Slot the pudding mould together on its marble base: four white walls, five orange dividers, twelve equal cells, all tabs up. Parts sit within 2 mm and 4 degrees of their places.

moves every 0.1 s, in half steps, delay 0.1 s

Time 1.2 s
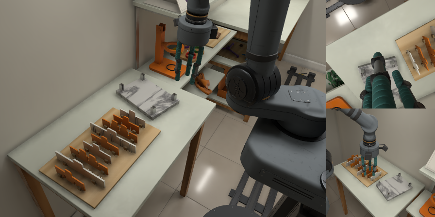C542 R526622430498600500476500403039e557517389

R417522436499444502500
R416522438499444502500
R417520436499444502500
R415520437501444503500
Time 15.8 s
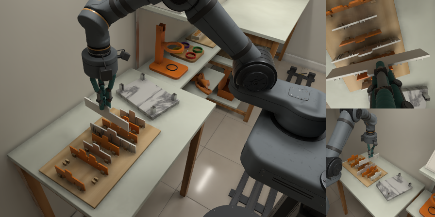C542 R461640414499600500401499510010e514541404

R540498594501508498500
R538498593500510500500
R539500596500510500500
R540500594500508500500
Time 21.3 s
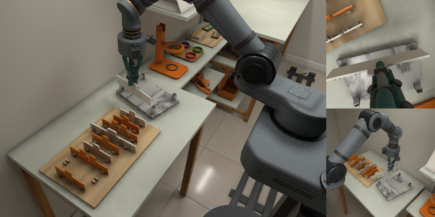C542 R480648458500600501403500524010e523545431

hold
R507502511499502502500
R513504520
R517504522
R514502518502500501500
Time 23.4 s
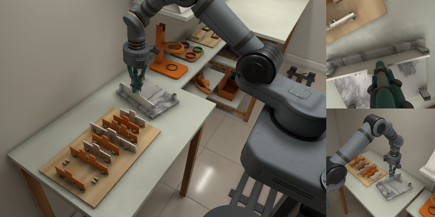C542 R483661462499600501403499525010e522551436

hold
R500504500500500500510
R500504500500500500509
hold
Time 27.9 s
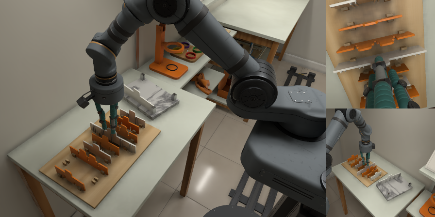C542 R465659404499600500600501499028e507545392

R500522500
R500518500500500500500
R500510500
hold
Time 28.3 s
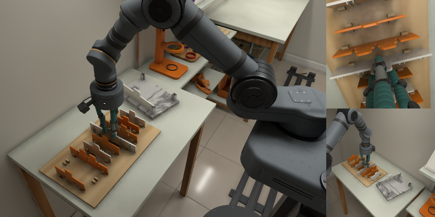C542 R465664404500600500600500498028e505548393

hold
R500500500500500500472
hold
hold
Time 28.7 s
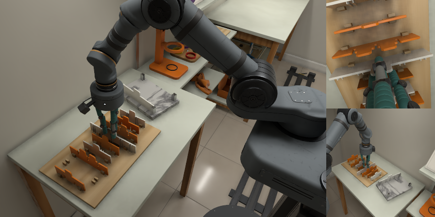C542 R465665404500600500600500498026e505548393

hold
hold
hold
hold
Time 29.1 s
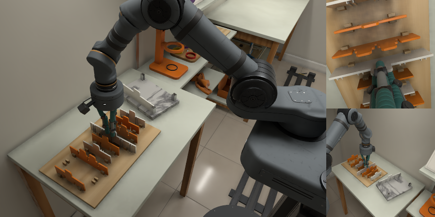C542 R465665404500600500600500499011e505548393

hold
hold
hold
R500478500
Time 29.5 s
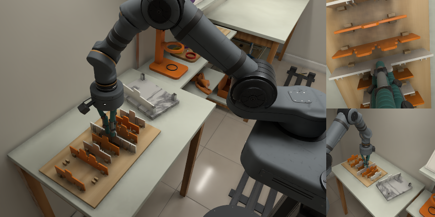C542 R465665404500600500600500498010e505548393

R500456500
R501440498
R502430501
R507426511
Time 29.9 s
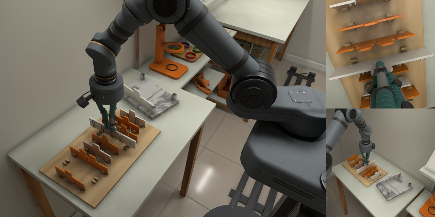C542 R465658404499600500600501498010e508544392

R515432526
R525452554498504499500
R536476577498506499500
R544494592500508500500
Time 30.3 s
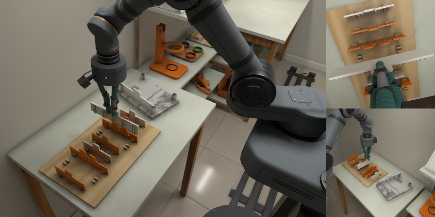C542 R468643408499600501600501498010e515536394

R546500593501508498500
R547498591501508498500
R547500591501510498500
R546500593500510500500
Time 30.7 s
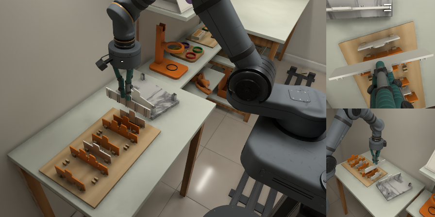C542 R478642430500600500600500492010e521535406

R546500593500508500500
R547500591503508499500
R547500591503510499500
R546498593502510501500
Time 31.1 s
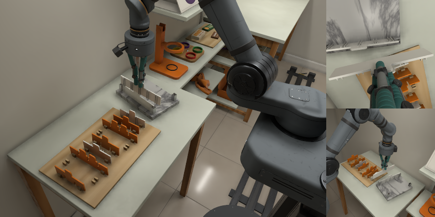C542 R489642450500600501599500485010e527535419

R546500593500508500500
R546500593500508500500
R545502590503508499500
R539514574503506499500
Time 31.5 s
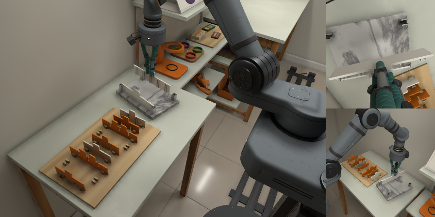C542 R499642470500600501598500478010e533538432

R527528555
R514534530
R505530510
R500516500
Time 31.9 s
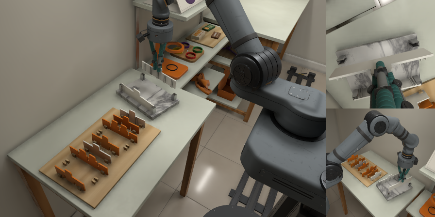C542 R505646482501600501597500476010e535543441

hold
hold
hold
hold
R500514500497502501500
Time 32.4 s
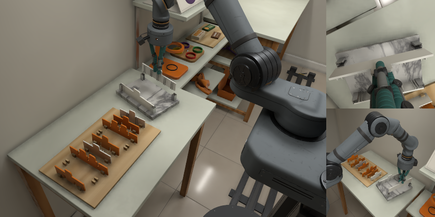C542 R505649483501600502597500476010e535544441

R500526500
R500528500
R500524500499500502500
R501524498
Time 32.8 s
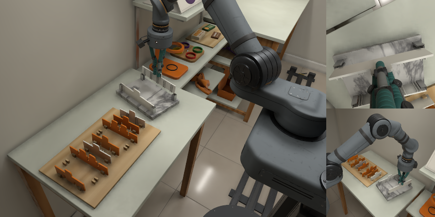C542 R505653483500600500597500475010e534546443

R500524500
R500526500
R500526500
R500520500
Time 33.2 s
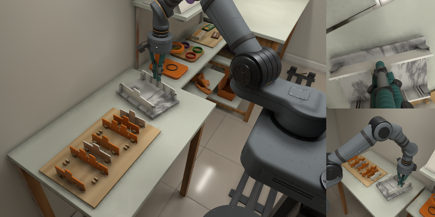C542 R505659483500600500597500475010e533549445

R500514500
R500508500
hold
hold
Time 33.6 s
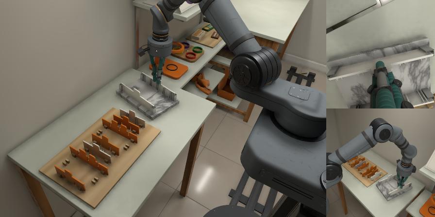C542 R505662483500600500597500475010e532551446

R499504497500500500510
R499504497500500500509
R500502500
hold
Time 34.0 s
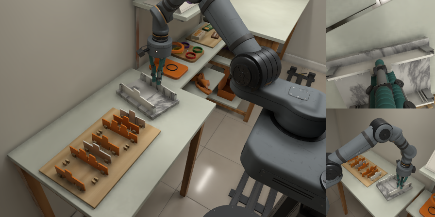C542 R505662482500600500597500475019e532551446

hold
hold
hold
R500482500
R499464497
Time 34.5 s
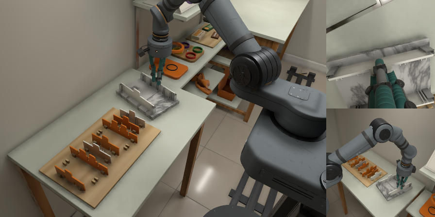C542 R505662483500600500597500475019e532551446

R493456481
R482458461500498500500
R469474436498492499500
R460492418499488497509
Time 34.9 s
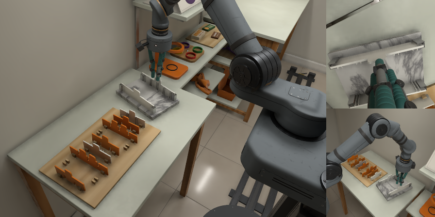C542 R504653479499600500597501476019e533545441

R458500410501486498500
R457500407500486500500
R459500408500488500500
R459500408498488499500
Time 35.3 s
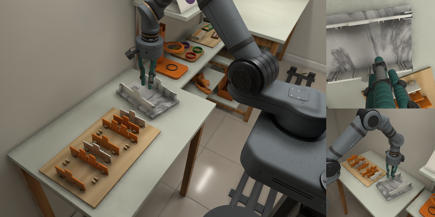C542 R496652462500600501599500484027e527541428

R458500410498486499500
R458502412500486500500
R465508421500490500500
R471512434499492502500
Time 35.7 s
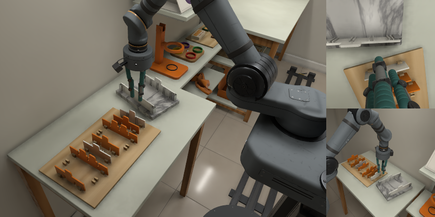C542 R485653440500600501600500495028e521539415

R481520462
R493524484
R499518497
hold
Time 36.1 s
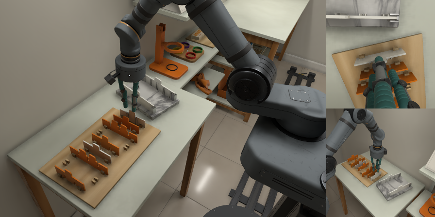C542 R481657431500600501600500499028e517540410

hold
hold
R502516501499500497500
R502530501
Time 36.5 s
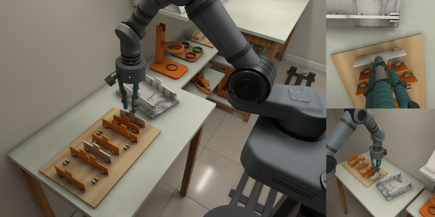C542 R481657431499600500600501499028e516541410

R500534500
R500528500
R500516500
hold
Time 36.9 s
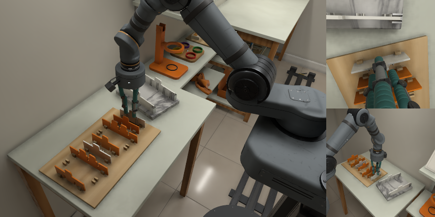C542 R481663431501600500600499499028e513545412

hold
R500498500500500500472
hold
hold
